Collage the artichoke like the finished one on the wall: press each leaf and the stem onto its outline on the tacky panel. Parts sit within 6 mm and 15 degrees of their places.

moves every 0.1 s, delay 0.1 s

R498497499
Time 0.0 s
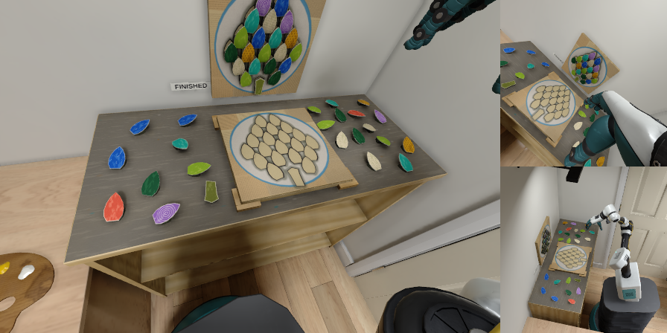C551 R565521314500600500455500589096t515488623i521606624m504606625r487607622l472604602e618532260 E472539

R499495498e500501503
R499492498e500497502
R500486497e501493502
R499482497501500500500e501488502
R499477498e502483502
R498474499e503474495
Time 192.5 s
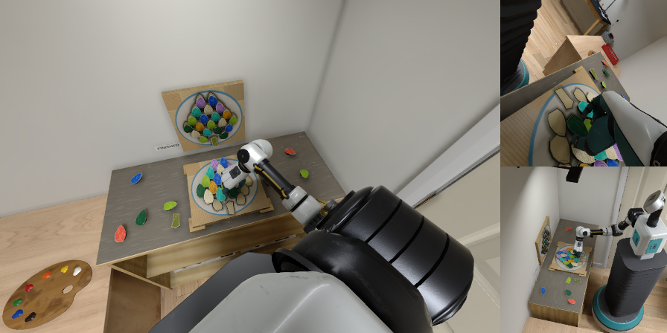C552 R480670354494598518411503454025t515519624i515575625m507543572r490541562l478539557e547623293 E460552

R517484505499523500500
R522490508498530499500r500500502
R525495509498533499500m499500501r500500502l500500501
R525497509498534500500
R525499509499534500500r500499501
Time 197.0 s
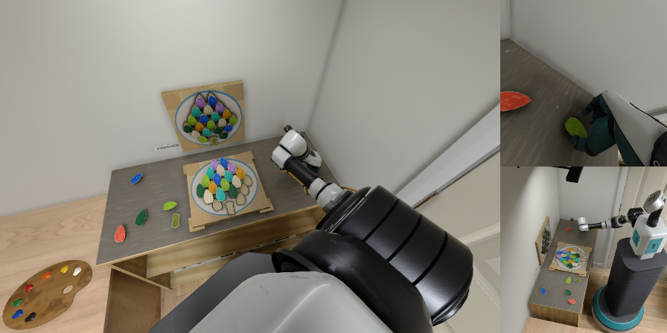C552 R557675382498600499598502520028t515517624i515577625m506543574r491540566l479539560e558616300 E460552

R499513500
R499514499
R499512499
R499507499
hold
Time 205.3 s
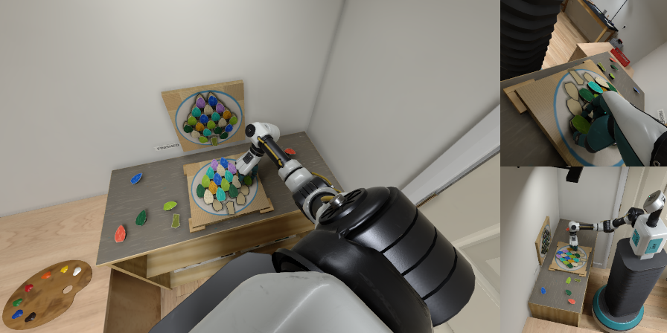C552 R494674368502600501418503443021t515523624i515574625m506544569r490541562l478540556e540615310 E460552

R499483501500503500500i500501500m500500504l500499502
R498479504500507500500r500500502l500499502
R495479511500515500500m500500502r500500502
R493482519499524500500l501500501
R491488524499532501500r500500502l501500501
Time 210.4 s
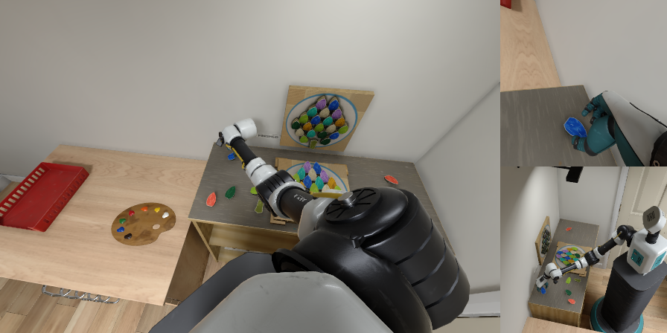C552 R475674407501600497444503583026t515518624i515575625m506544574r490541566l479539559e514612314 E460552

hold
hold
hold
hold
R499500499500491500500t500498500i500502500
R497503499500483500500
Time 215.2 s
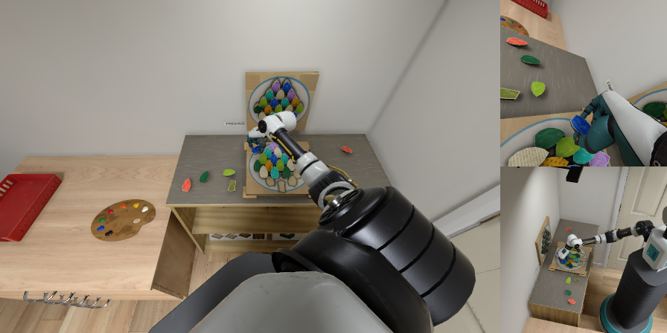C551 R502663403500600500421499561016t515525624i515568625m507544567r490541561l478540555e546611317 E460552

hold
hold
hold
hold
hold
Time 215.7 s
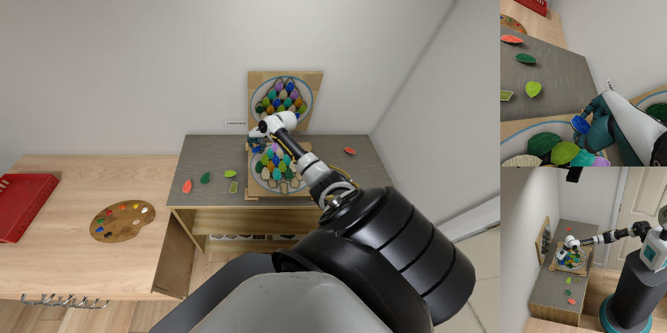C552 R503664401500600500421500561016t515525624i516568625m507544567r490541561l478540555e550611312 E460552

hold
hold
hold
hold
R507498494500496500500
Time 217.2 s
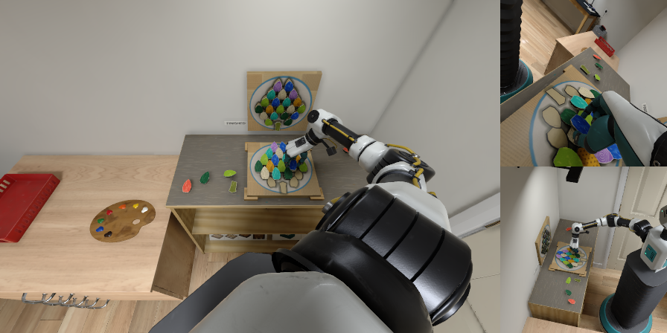C552 R546667378502600501402503482015t517526624i516568625m507544567r490541560l478540554e579589312 E460552

R514505490499491500500
R503502496
hold
Rt500504499
hold
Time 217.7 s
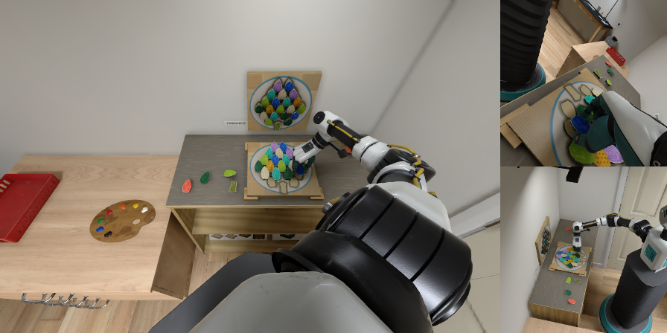C552 R549669376502600501403502474015t515526624i516568625m507544567r490541560l478540554e578590312 E460552

hold
R501506498
R501514498500499499500
R500517498
R499514499
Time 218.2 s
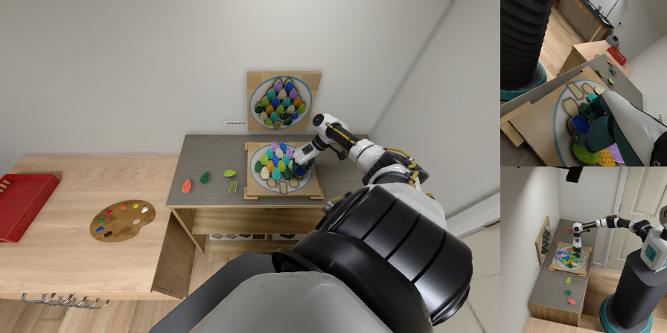C552 R550674376503600500404503474015t515526624i516568625m507544567r490541560l478540554e575594312 E460552

R499507499
R499502499
hold
hold
hold
hold
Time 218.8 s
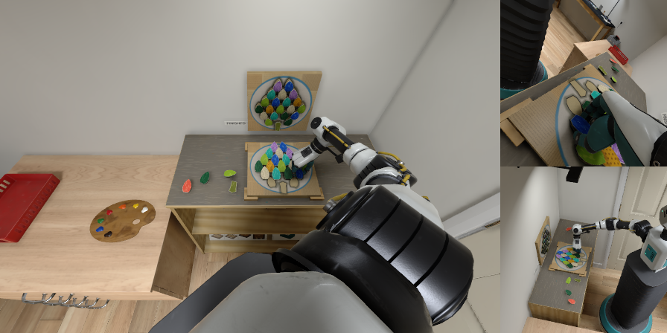C552 R550676376503600500404503474015t515526624i516568625m507544567r490541560l478540554e573596313 E460552

R499498498
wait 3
R499498498t500502500i500498500
R499497498t500499500i500500501
R499494498t500498500i500502500
R500491498t500496500i500504500
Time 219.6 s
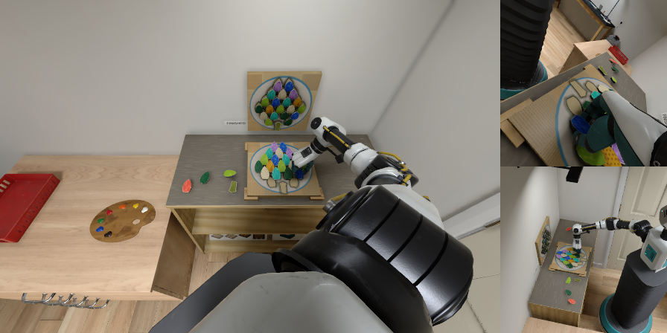C552 R550676376503600500404503474016t515525624i515569626m507544567r490541560l478540554e574595312 E460552

R500487498t500494500i500506499m500500502r500500502l500500501
R498485498i500505500m500500504r500499503l500500502
R491481498499501500500t500496500m500500505r500499505
R480478499498504500500m500500504r500499503l500500502
R463481499496507500500
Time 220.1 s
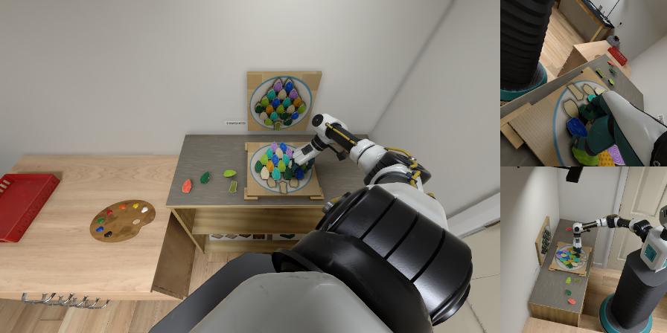C552 R548669375503600500403503474025t515519624i515575625m507544572r490540564l478540556e578590312 E460552

R448486500495511500500m500500502r500500502l500500502
R436493500494512500500l501499503
R433496500493513499500
R431498500493514500500
R432499500493514500500
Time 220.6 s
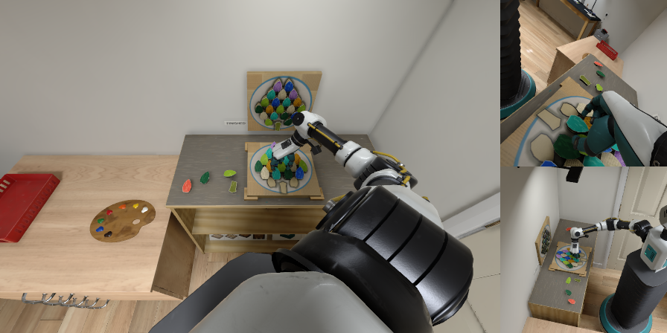C552 R522665375503599489400502492026t515518624i515575625m507544574r491540566l479539559e567601312 E460552

R432499500493514501500
R432499499493513501500
R432498499494514501500
R432498499494513501500
R433499499494513502500
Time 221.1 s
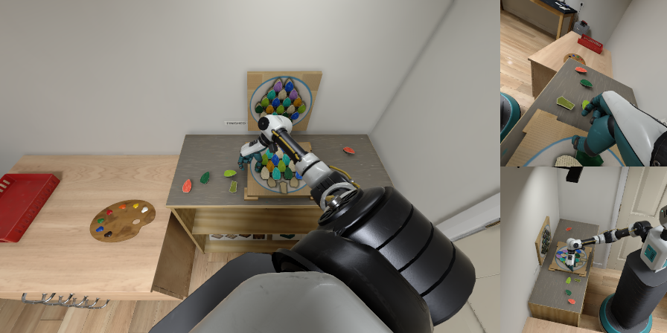C552 R489665375498597478401501515026t515518624i515575625m507544574r491540566l479539560e542614311 E460552

R434500499493513502500
R434502499494514502500
R435505499494514502500
R442513499495512503500
R453518499496509503500
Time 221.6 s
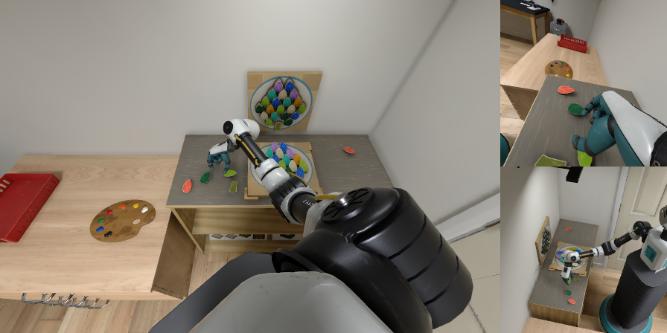C552 R457667375488594468407501537026t515518624i515575625m507544574r491540566l479539560e516615311 E460552

R471519499498506502500
R486514499
R496508498
R499502498501501500500
hold
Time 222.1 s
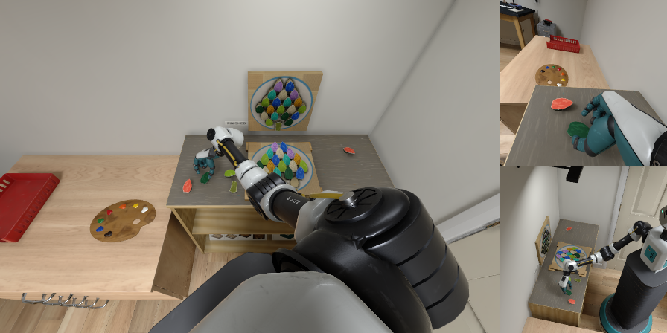C552 R446675375484593466410500543026t515518624i515575625m507544574r491540566l479539560e508613312 E460552

hold
hold
R500506499500502500500t500498500i500502500
R501514498500504500500
R501518498500504500500
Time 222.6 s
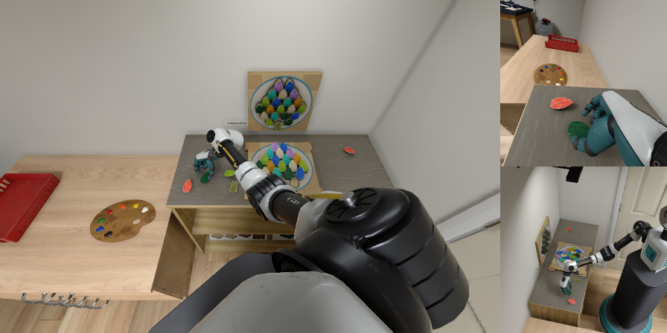C552 R446677375483593467411500546028t515517624i515577625m507544574r491540566l479539560e508613311 E460552

R501514498
R500507499
hold
hold
hold
Rt500505500i500495500
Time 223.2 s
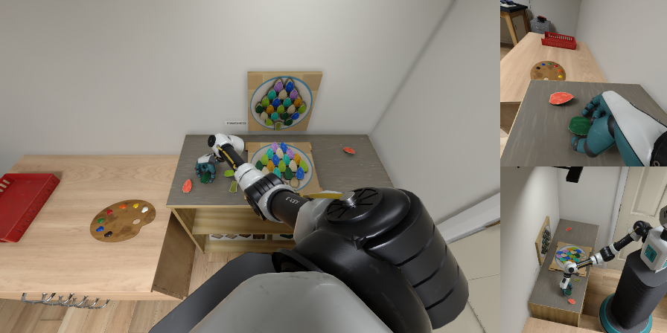C552 R446682375482593467412500548029t515516624i515577625m507544574r491540566l479539560e507612312 E460552

hold
hold
Rt499504500i499495500
Rt499504500i499495500
hold
Rt500499500i500498500
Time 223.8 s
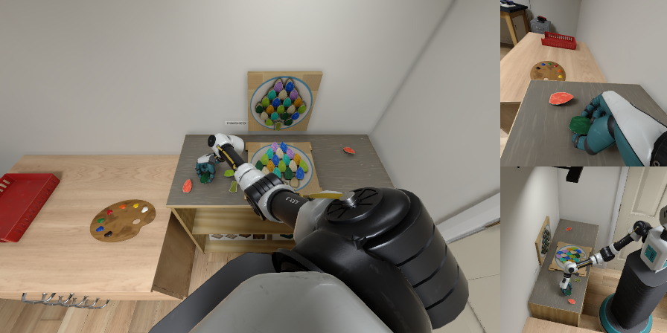C552 R446681375482593467412500548021t515522624i515571626m507544574r491540566l479539560e507612312 E460552

Rt500503500i501494499m500500499r500500499l500500499
R501495498t500504499m500500497r500500497l500500498
R501485498t500506499i501493499l500500497
R504472499t500505499i500495499m500500497r500500497
R511461499500499500500i500496499m500500497r499500497l500501498
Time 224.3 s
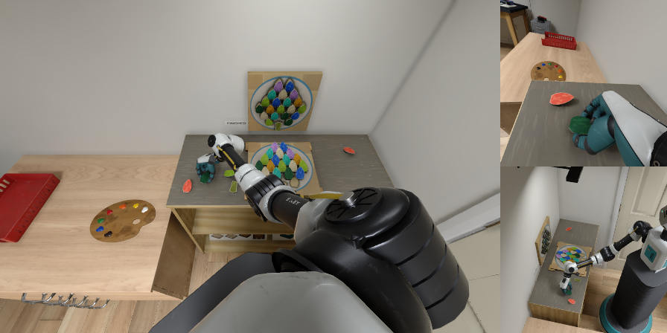C552 R447679375482593467412500548019t515522624i515569626m507544572r491540563l479539557e509614310 E460552

R526462496500498500500m500500497r499501498
R542470495500496500500l500501499
R554483494500495500500
R560491494499495500500
R562496494499495500500
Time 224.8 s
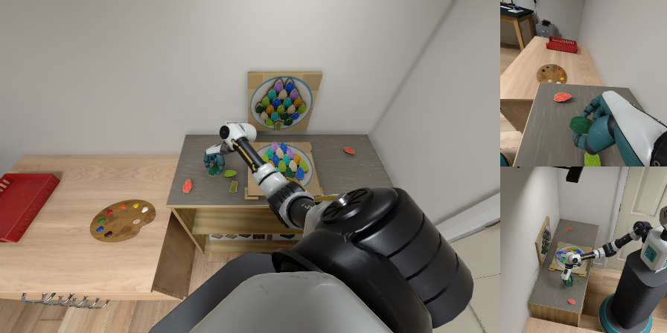C552 R464665374484593467410500543018t515523624i515568625m507544568r490541561l478540555e531618309 E460552

R562498494499495500500t501505499i501496499r500501499l501500499
R562499494500495500500m500500499
R562499494500495500500t501504500i500497500
R562498494500495500500
R562498494499495500500
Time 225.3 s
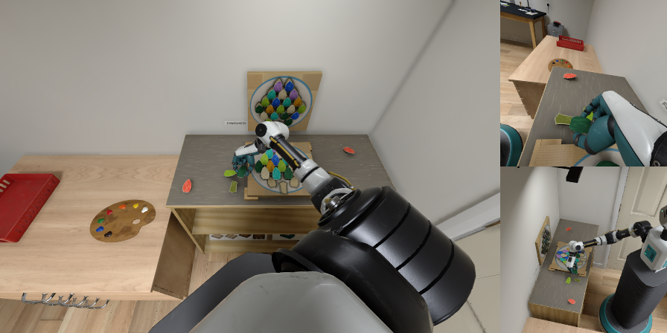C552 R494665371487593466407500536017t515524624i515568625m507544568r490542560l479540555e558610309 E460552

R562498494499495500500i500495499
R562499495500495500500
R561499494500495500500
R561500494500495500500t500505499i501495499m500500501
R558502494499496500500
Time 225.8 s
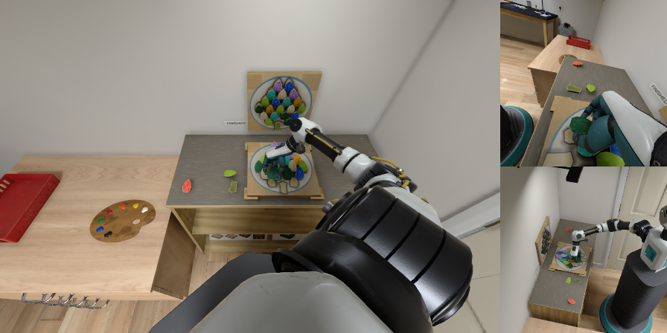C552 R524665368490593465404500528017t516524624i515568625m507544567r490542560l479540555e577594310 E460552

R550506495499496500500
R536507496
R520506497500498500500
R507504498
hold
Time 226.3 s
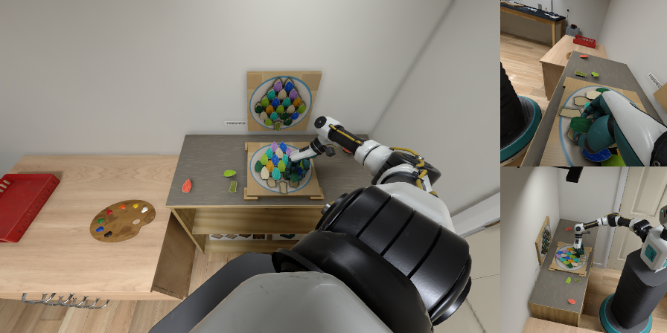C552 R543669367491593464403499523016t515525624i515567625m507543568r490542560l479540555e579590310 E460552

hold
hold
R500506499
R500513500
R500517499
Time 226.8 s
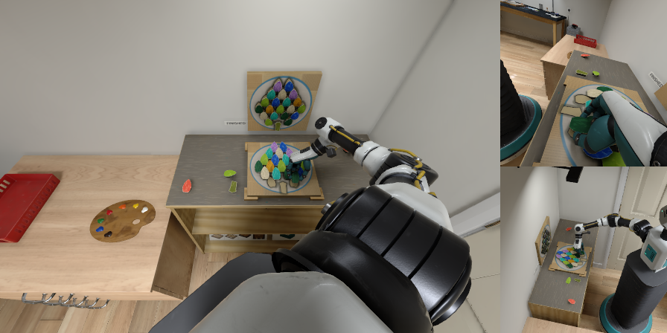C552 R543671367491593464403500523015t515525624i515567625m507543568r490542560l479540555e577593310 E460552

R499514499
hold
R499501499
hold
hold
Rt500502500i500498500
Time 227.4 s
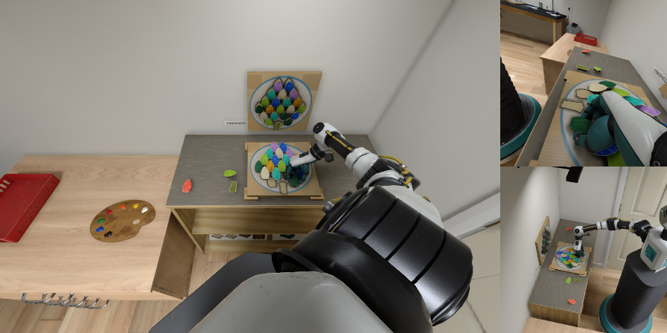C552 R543676367491593464403500523015t515525624i515567625m507543568r490542560l479540555e574596311 E460552

R499498499500501500500t500499500i500501500
Rt500498500i500502500
Rt500496500i500504500
Rt500494500i500507500m500500502r500500501l500500501
Rt500496500m500500504r500499503l500499502
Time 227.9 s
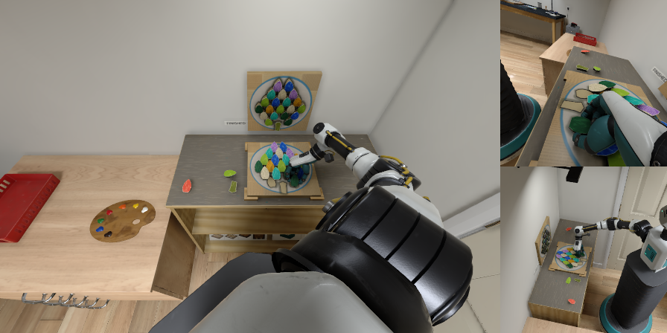C552 R543676367491593464403500524021t515521624i515572625m507544569r490542561l479540555e574596310 E460552

Rt500497500m499500504r500498503l500499504
Rm499500503r500499503l501499503
Rm500500502r500500502l500500502
R499496499r500500502l500500501
R499492499m500500501l500500501
R499487499
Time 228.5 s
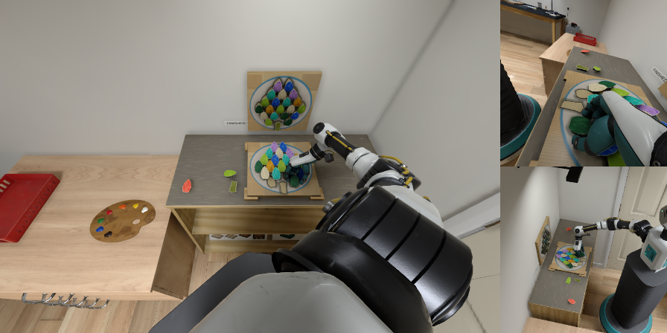C552 R543676367491593464403500524026t515518624i515575625m507543573r490540565l478539559e575596310 E460552

R496482500501502499500
R490476501502506499500
R479476502503512498500
R466481504505520498500
R458489505506525498500
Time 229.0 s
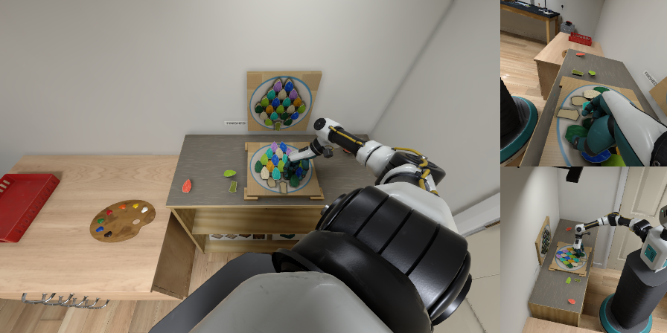C552 R538667368489594467406501534026t515518624i515575625m506543574r490540566l478539559e585585309 E460552

R458494505505524498500
R462498505505522497500
R464499506505521497500
R464499505505521497500
R465498506504520497500
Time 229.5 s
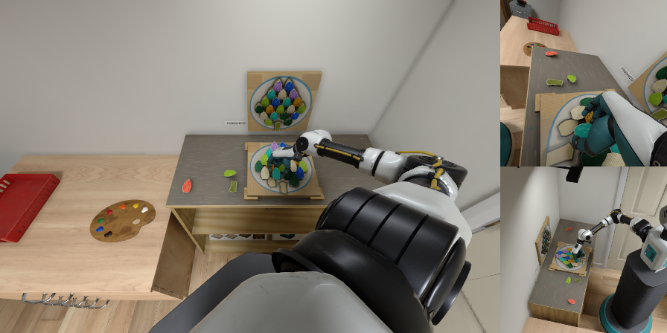C552 R519665372484597481425501566026t515518624i515575625m506543574r490540566l478539559e586591302 E460552

R464498506504521496500
R460498507504523495500
R456499508504525494500
R452499509504527493500
R450500509503529492500
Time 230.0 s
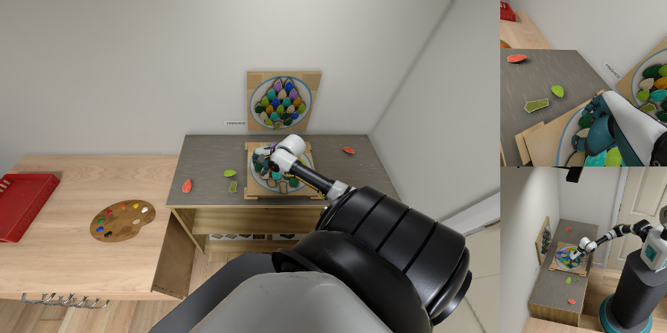C552 R501665376486599492455500589026t515518624i515575625m506543574r490540566l478539559e560619291 E460552

R448502509502531492500
R446506510502531491500
R451512509501528491500
R458518507500523492500
R471520504500516495500
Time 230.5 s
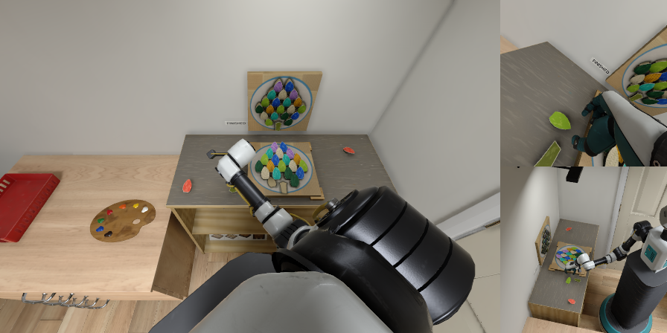C552 R478668381497600499502501600026t515518624i515575625m506543574r490540566l478539559e516628287 E460552

R485517501501508497500
R495510499501503499500
hold
R500499499500500500500
hold
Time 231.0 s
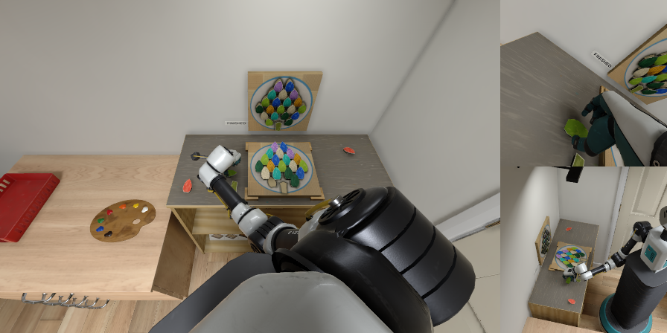C552 R472674382500600500513500599026t515518624i515575625m506543574r490540566l478539559e510626288 E460552

hold
hold
R500498499
R501498499
hold
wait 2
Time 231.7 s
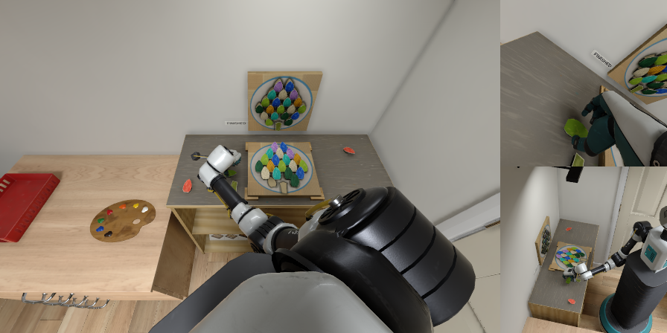C552 R473675382500600500513500599026t515518624i515575625m506543574r490540566l478539559e510626288 E460552

R500507499500501500500t500498500i500502500
R499515499
R499518498
R499514499
R500508499
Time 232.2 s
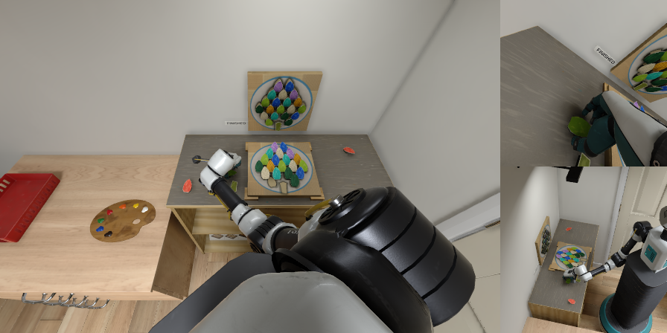C552 R473681382500600499514500599029t515516624i515577625m506543574r490540566l478539559e509626288 E460552

hold
hold
Rt500505500i500495500
Ri500495500
Rt500505500
Rt500504500i500495500
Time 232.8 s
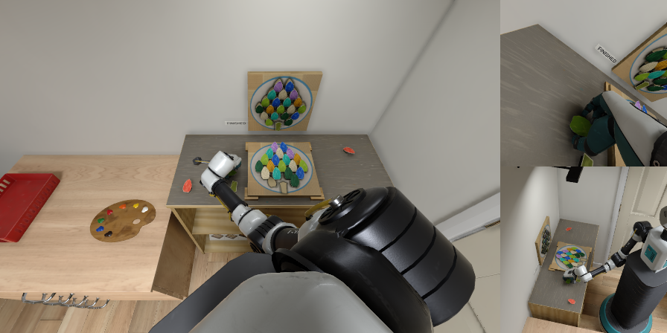C552 R473682382500600500514500599023t515520624i515574625m506543574r490540566l478539559e509626288 E460552

Rt500504500i500495500
Ri500495500
hold
Rt500503499i501494499m500500497r500501498l501500498
R499498498t500505499i501493499r500500497
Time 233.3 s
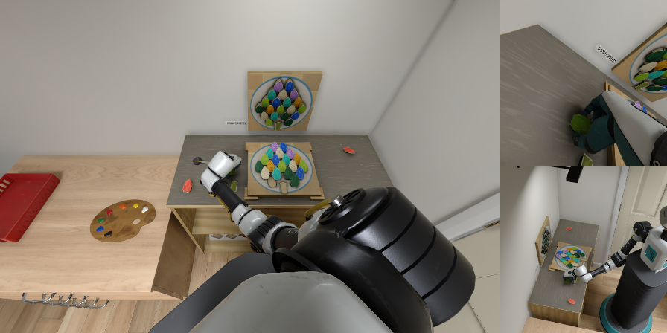C552 R473681382500600500514500599019t515523624i515572626m506543574r490540566l478539559e509626288 E460552

R499490498m500500497l501500497
R500479498m500500497r500500497
R503466498500496500500t500505499i500496499m500500497l500500498
R508460497500490500500r500501498l500501498
R517465494500481500500
